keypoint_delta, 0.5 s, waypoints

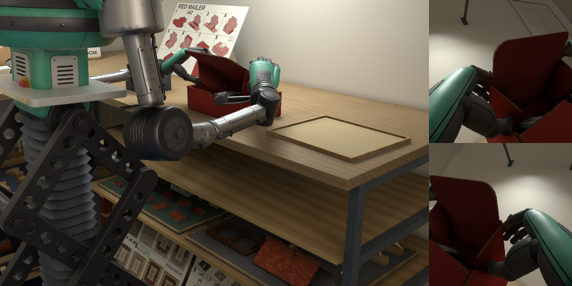R 101 276 1306, -2 42 91, 7 -90 42, 44, tips 15 17 125, 21 76 125, 4 77 125, -13 77 122, -27 79 109. L -24 277 1458, 88 43 -19, -43 90 1, 43, tips 14 -18 124, 21 -77 125, 4 -77 126, -13 -77 122, -28 -79 109. Base. Camera 1205, 0 32 95, 100 1 0

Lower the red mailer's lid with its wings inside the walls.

R521475516432543434442561475t501499500i500501500m500501500r500501500l500501500 L517475528421542445462560445t501502500i501504500m500500500r500500500l500500500 B500500500
